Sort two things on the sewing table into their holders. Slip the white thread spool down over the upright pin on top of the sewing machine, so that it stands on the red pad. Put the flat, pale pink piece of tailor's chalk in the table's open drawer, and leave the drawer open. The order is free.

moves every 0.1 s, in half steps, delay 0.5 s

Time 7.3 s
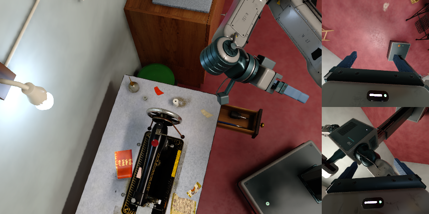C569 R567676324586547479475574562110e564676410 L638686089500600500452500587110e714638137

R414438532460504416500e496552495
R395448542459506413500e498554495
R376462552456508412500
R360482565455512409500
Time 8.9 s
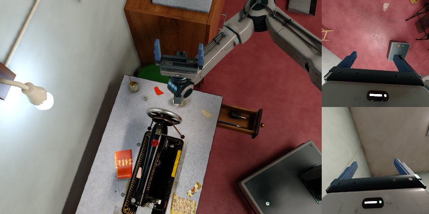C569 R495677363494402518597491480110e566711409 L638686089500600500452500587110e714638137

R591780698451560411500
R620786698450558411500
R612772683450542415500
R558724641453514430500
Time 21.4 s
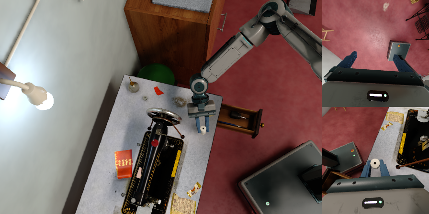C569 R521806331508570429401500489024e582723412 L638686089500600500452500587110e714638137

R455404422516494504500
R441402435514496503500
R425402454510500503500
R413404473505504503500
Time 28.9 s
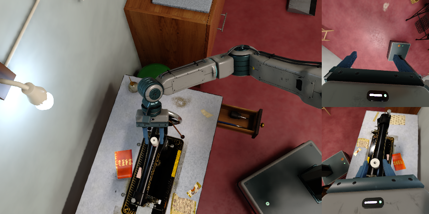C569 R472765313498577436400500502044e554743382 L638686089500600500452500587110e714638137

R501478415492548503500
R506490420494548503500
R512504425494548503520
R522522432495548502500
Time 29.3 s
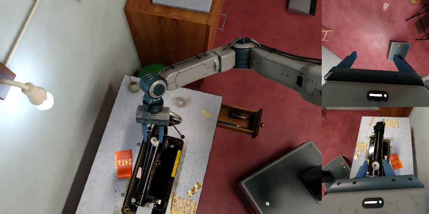C569 R472756311490576435401499514044e554738387 L638686089500600500452500587110e714638137

R529538441495548502500
R538554448495548502500
R544570455496548503500
R553588464497548501500
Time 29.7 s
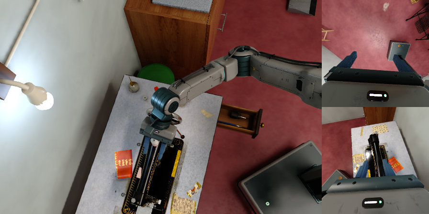C569 R472753297472573438409499541044e555744382 L637686089500600500452500587110e714638137

R556600471499548502500
R554608479500548500500
R544610485499548502500
R526606493501548503500
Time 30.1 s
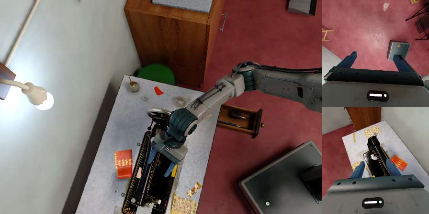C569 R476760287455571446423500564064e560758373 L638686089500600500452500587110e714638137

R506602501501548503500
R485594508501548503500
R465588515501548503500
R446578521500548504500
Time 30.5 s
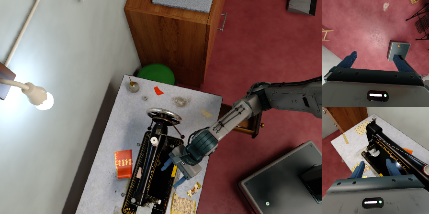C569 R485777281442571460444500583064e577775359 L638686089500600500452500587110e714638137

R432572527500548504500
R415564533499548506500
R403558535499548506500
R399548538501546507500
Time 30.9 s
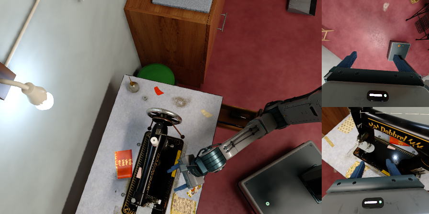C569 R485794281432570478469500595064e592785343 L638686088500600500452500587110e714638137

R403540535500540504500
R416530531500532504500
R432520526500524504500
R456512520501518503500
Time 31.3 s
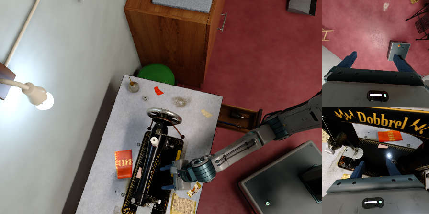C569 R474807285427568498497500600064e592787333 L638686088500600500452500587110e714638137

R472506515
R486502509499506502500
hold
hold
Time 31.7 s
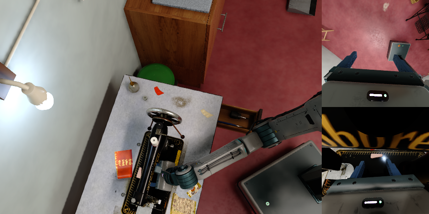C569 R458814290427566514519500598064e580784325 L638686088500600500452500587110e714638137

R499498502
hold
hold
hold
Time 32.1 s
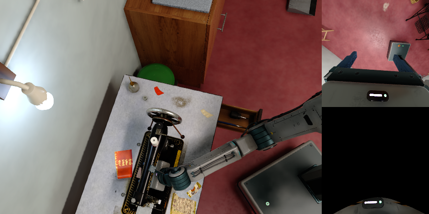C569 R453816292427566519525500597064e575782322 L638686088500600500452500587110e714638137

hold
R498498504
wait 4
R499498502
R495500504
R493502505
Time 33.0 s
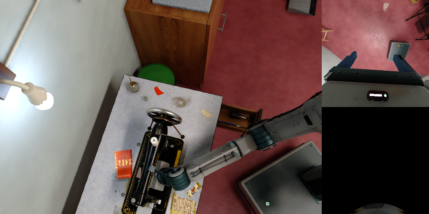C569 R453816292427565519525500597064e575782322 L638686088500600500452500587110e714638137

R490504506
R488506505
R488504505
R488504505501500498500
R490506506
R490504506
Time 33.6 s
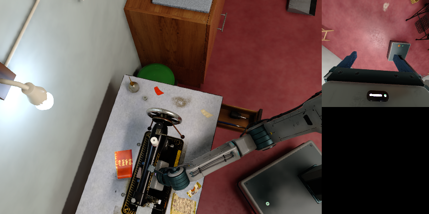C569 R452816292427565519525500597064e574782322 L638686088500600500452500587110e714638137

R490504506
R489504503
R491506504
R494508503
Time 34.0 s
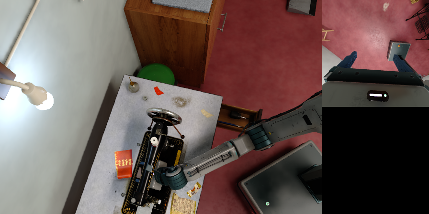C569 R450817293427566519525500597064e572781322 L638686088500600500452500587110e714638137

R495510504
R498512504
R499512502
R501512503
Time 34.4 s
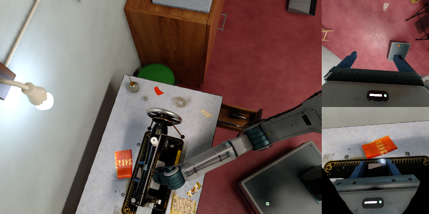C569 R448818293427566519525499597064e570780321 L638686088500600500452500587110e714638137

R502512501
hold
R501498503
hold
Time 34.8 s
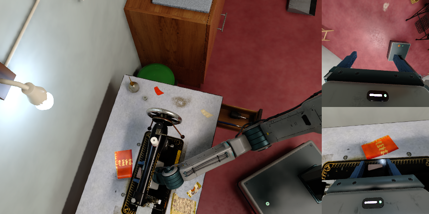C569 R447820294427566519525499597064e570780321 L638686088500600500452500587110e714638137

hold
hold
hold
hold
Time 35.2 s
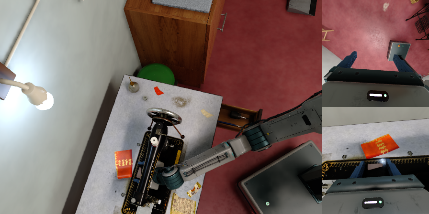C569 R447822294427565519525500597064e570780321 L638686088500600500452500587110e714638137

R501498503500500500476
hold
hold
hold
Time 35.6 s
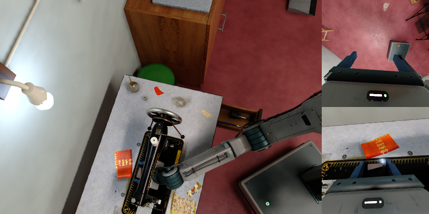C569 R447822294427566519525500597064e570780321 L638686088500600500452500587110e714638137

hold
hold
hold
R500498500500500500493
hold
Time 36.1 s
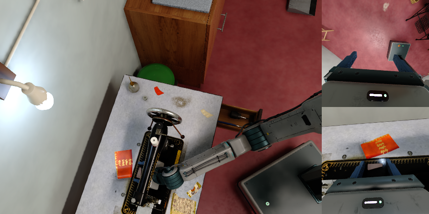C569 R447822294427566519525499597054e570780321 L638686088500600500452500587110e714638137

hold
R501498503
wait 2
R514486498
R531474496498502499500
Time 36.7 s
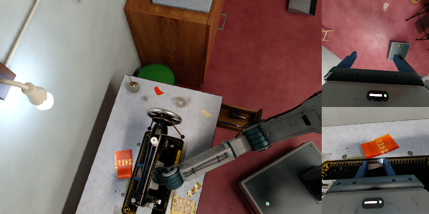C569 R447822294427566520525499597045e570780321 L638686088500600500452500587110e714638137

R559468499498508499500
R582470507496516498500
R607476515496524495500
R624482522497530494500
R633484526497534494500
R638486529496536491500
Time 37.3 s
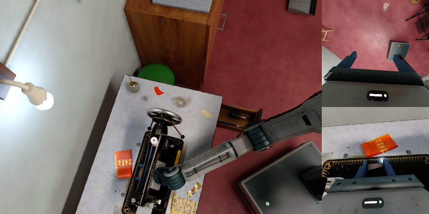C569 R450819293428566520526500597045e571780321 L638686088500600500452500587110e714638137

R640488530496536491500
R640490535496534491500
R639492541496532491500
R638494547494530490500
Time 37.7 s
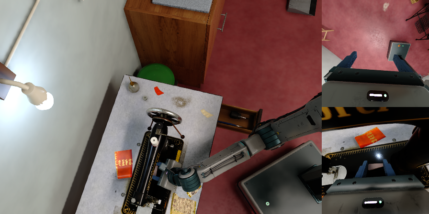C569 R468816295432568527538501592045e583785323 L638686088500600500452500587110e714638137

R634498554492526489500
R630502561492522489500
R626506570492516489500
R620508576492514489500
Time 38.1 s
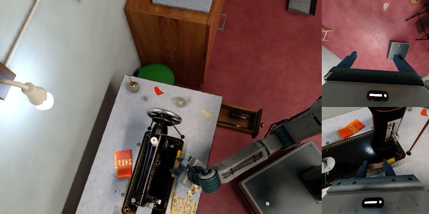C569 R491814300442572538556501583045e598789324 L638686088500600500452500587110e714638137

R615512582489514490500
R611514585488516489500
R608516590488520489500
R604516595488526489500
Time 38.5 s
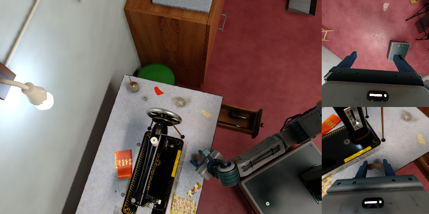C569 R510814307451577542566501575045e614790329 L638686088500600500452500587110e714638137

R599520599487532491500
R594520601487538491500
R588522600487542491500
R582522597487544491500
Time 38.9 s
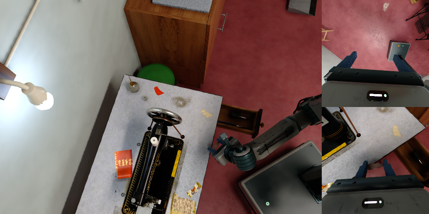C569 R530815320459582541572501569045e627786347 L638686088500600500452500587110e714638137

R575530593486544493500
R570538586488540494500
R555556567489532494500
R539572547494522495500
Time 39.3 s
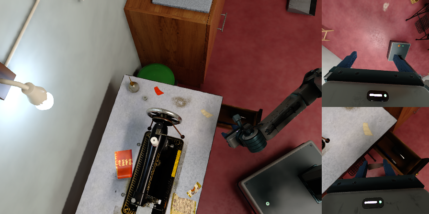C569 R549819338473587541584502554045e633775372 L638686088500600500452500587110e714638137

R521574525496514498500
R510566512
R503548504
R502532501
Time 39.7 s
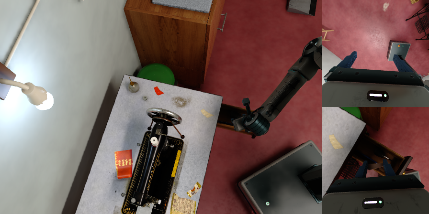C569 R561825353486591539595501532045e630757395 L638686089500600500452500587110e714638137

R500518500
hold
hold
hold
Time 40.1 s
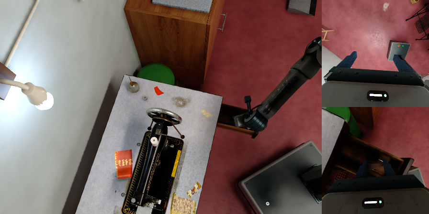C569 R565837358491592538597500524045e632756395 L638686089500600500452500587110e714638137

hold
R504500502500498500500
R506504501500494500500
R508506502500492500500
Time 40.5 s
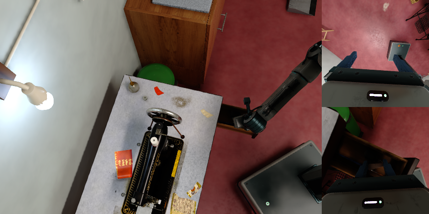C569 R565840358490592538597500524045e634759392 L638686089500600500452500587110e714638137

R508508502500490500500
R508508502500490500500
R509508500498490499500
R508510502498492499500
R506512501500494500500
R504512502
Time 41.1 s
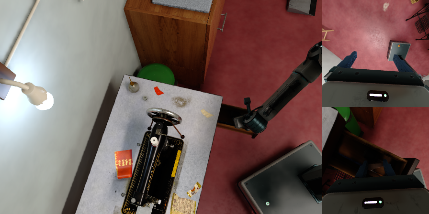C569 R565841358490592538597500526045e636759392 L638686089500600500452500587110e714638137

R502512501500498500500
R502512501
R500512500
R499512502
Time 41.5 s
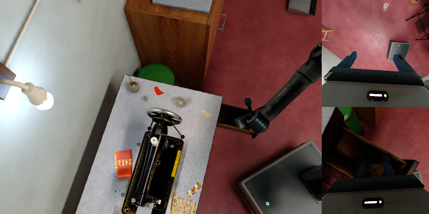C569 R566842358488592537595500531045e638758392 L638686089500600500452500587110e714638137

R499512502
R501514503
R502514501
R501498503
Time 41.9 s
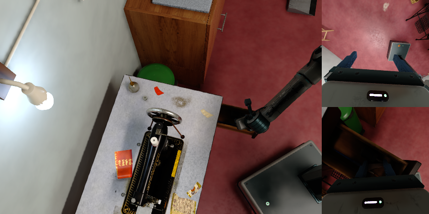C569 R567845358487592537594500533045e639759390 L638686089500600500452500587110e714638137

hold
hold
hold
hold
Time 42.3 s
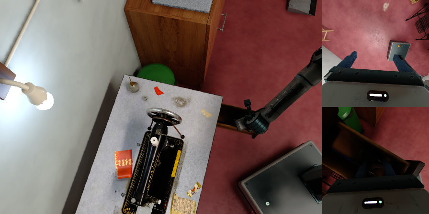C569 R567846358487592537594500533045e639760389 L638686088500600500452500587110e714638137

hold
R500498500500500500510
R500500500500500500508
hold
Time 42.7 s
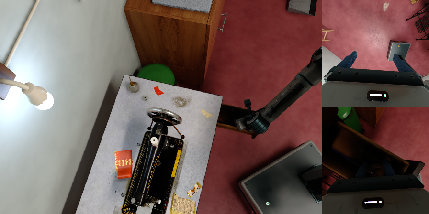C569 R567846358487592537594500533045e639760389 L638686088500600500452500587110e714638137

hold
hold
hold
R502490501
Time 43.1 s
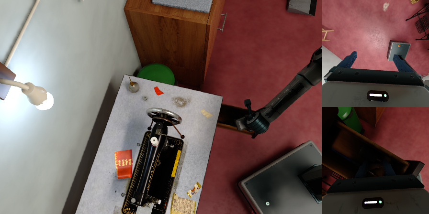C569 R567846358487592537594500533045e639760389 L638686088500600500452500587110e714638137

R501472498
R503448495
R504422493
R506404489
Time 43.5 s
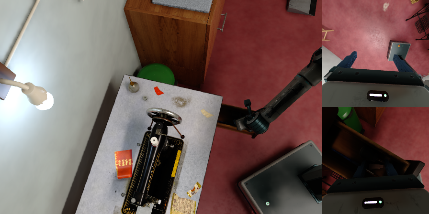C569 R567846358487592537594500533053e639760389 L638686089500600500452500587110e714638137

R506392485
R507394483
R506406485
R506424489
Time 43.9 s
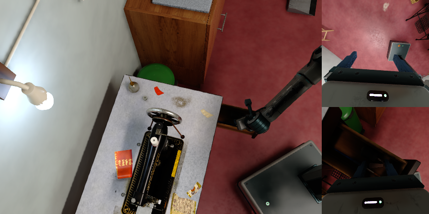C569 R567842357487592537594500533053e639759391 L638686089500600500452500587110e714638137

R505444491
R505462496
hold
hold
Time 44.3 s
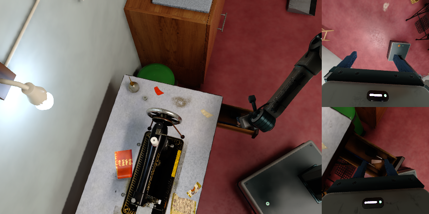C569 R568826354487592537594500533053e634751399 L638686089500600500452500587110e714638137

hold
hold
hold
hold
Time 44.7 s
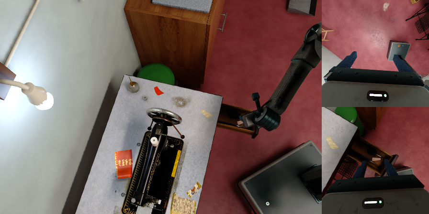C569 R569815353487592537594500533053e628747404 L638686089500600500452500587110e714638137

hold
hold
hold
hold
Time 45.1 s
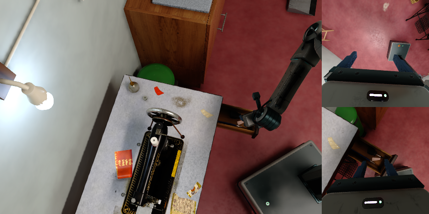C569 R569814353487592537594500533053e628746404 L638686089500600500452500587110e714638137

hold
hold
hold
hold
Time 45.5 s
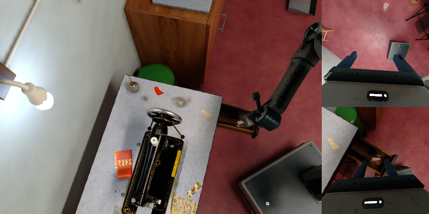C569 R569814353487592537594500533053e628746404 L638686089500600500452500587110e714638137

done
